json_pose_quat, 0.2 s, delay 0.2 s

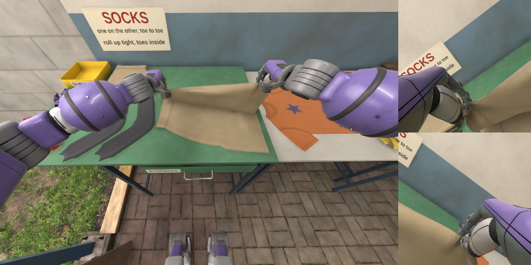R 597 -235 998, 42 0 -91, 91 0 42, 0, tips 15 51 120, 23 59 126, 3 56 125, -12 51 122. L 658 163 932, 42 0 -91, -91 0 -42, 0, tips 19 -49 121, 24 -61 127, 4 -52 124, -12 -51 122. Base. Head 0 55. Camera 156 0 1309, 57 0 -82, 0 -100 0
{"right": {"position": [0.597, -0.235, 0.998], "rotation": [0.152, 0.690, 0.691, 0.150], "gripper": 0.000, "thumb": [0.015, 0.051, 0.120], "index": [0.023, 0.059, 0.126], "middle": [0.003, 0.056, 0.125], "ring": [-0.012, 0.051, 0.122]}, "left": {"position": [0.658, 0.163, 0.932], "rotation": [0.151, -0.691, 0.691, -0.151], "gripper": 0.000, "thumb": [0.019, -0.049, 0.121], "index": [0.024, -0.061, 0.127], "middle": [0.004, -0.052, 0.124], "ring": [-0.012, -0.051, 0.122]}, "base": [0.000, 0.000, 0.000], "head": [-0.001, 0.961]}

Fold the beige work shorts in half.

{"right": {"position": [0.554, -0.234, 0.954], "rotation": [0.167, 0.687, 0.688, 0.166], "thumb": [0.020, 0.074, 0.105], "index": [0.020, 0.036, 0.115], "middle": [0.004, 0.044, 0.119]}, "left": {"position": [0.634, 0.164, 0.910], "rotation": [0.165, -0.688, 0.688, -0.165], "thumb": [0.020, -0.075, 0.105], "index": [0.019, -0.034, 0.114], "middle": [0.005, -0.046, 0.120], "ring": [-0.012, -0.052, 0.122]}}
